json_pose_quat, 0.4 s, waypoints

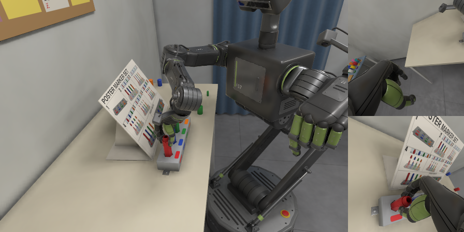R 482 38 105, 0 1 -100, 28 -96 -1, 20, tips 15 29 124, 24 64 125, 5 64 125, -10 43 56, -22 42 51. L 341 431 300, -1 0 -100, -100 9 0, 27, tips 15 -17 125, 15 -75 125, 6 -44 74, -10 -41 66, -21 -39 59. Base. Camera 700 627 599, -34 -78 -53, -89 44 -8
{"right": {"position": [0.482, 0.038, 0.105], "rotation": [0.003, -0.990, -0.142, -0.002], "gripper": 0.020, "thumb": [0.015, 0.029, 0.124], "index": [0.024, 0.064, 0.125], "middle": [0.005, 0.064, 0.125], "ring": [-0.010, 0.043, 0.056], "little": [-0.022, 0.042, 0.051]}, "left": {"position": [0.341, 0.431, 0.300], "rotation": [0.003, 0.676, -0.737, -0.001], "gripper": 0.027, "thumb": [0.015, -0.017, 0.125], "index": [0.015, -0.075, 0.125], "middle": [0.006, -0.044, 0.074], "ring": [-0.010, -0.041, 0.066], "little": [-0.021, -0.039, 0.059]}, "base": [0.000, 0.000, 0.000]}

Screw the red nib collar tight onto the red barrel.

{"right": {"position": [0.481, 0.038, 0.105], "rotation": [-0.001, -0.992, -0.130, -0.002], "gripper": 0.028, "thumb": [0.014, 0.024, 0.124], "index": [0.024, 0.070, 0.126], "middle": [0.005, 0.069, 0.125], "little": [-0.021, 0.041, 0.051]}, "left": {"position": [0.340, 0.431, 0.300], "rotation": [0.003, 0.676, -0.737, 0.000], "index": [0.015, -0.076, 0.125], "ring": [-0.010, -0.041, 0.065]}}
